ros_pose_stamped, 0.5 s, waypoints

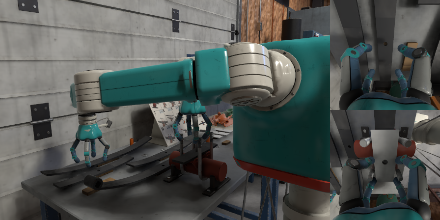R 308 121 158, -1 0 -100, -80 60 1, 62, tips 0 -38 123, 38 0 123, 0 38 123, -38 0 123. L 587 333 71, 0 -1 -100, -60 -80 1, 76, tips 0 44 123, 45 0 123, 0 -45 123, -45 0 123. Base. Camera -201 705 381, 72 -67 -17, -68 -73 -3
right_pose: {position: {x: 0.3081, y: 0.1211, z: 0.1585}, orientation: {x: 0.450, y: -0.893, z: -0.002, w: 0.005}}
right_gripper: {position: 0.0617}
right_thumb: {thumb_x: 0.0000, thumb_y: -0.0376, thumb_z: 0.1226}
right_index: {index_x: 0.0375, index_y: 0.0000, index_z: 0.1228}
right_middle: {middle_x: 0.0000, middle_y: 0.0375, middle_z: 0.1228}
right_ring: {ring_x: -0.0376, ring_y: 0.0000, ring_z: 0.1227}
left_pose: {position: {x: 0.5866, y: 0.3331, z: 0.0709}, orientation: {x: 0.948, y: -0.317, z: 0.001, w: 0.004}}
left_gripper: {position: 0.0758}
left_thumb: {thumb_x: 0.0000, thumb_y: 0.0443, thumb_z: 0.1230}
left_index: {index_x: 0.0447, index_y: 0.0000, index_z: 0.1231}
left_middle: {middle_x: 0.0000, middle_y: -0.0448, middle_z: 0.1226}
left_ring: {ring_x: -0.0449, ring_y: 0.0000, ring_z: 0.1230}
base: {forward: 0.0000, left: 0.0000, turn_left: 0.000}

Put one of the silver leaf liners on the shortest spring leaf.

right_pose: {position: {x: 0.3080, y: 0.1215, z: 0.1522}, orientation: {x: 0.450, y: -0.893, z: -0.002, w: 0.005}}
right_gripper: {position: 0.0469}
right_thumb: {thumb_x: 0.0000, thumb_y: -0.0325, thumb_z: 0.1226}
right_index: {index_x: 0.0295, index_y: -0.0010, index_z: 0.1218}
right_middle: {middle_x: 0.0000, middle_y: 0.0298, middle_z: 0.1212}
right_ring: {ring_x: -0.0306, ring_y: -0.0010, ring_z: 0.1217}
left_pose: {position: {x: 0.5866, y: 0.3330, z: 0.0709}, orientation: {x: 0.948, y: -0.317, z: 0.001, w: 0.004}}
left_gripper: {position: 0.0763}
left_thumb: {thumb_x: 0.0000, thumb_y: 0.0445, thumb_z: 0.1230}
left_index: {index_x: 0.0453, index_y: 0.0000, index_z: 0.1231}
left_ring: {ring_x: -0.0451, ring_y: 0.0000, ring_z: 0.1230}
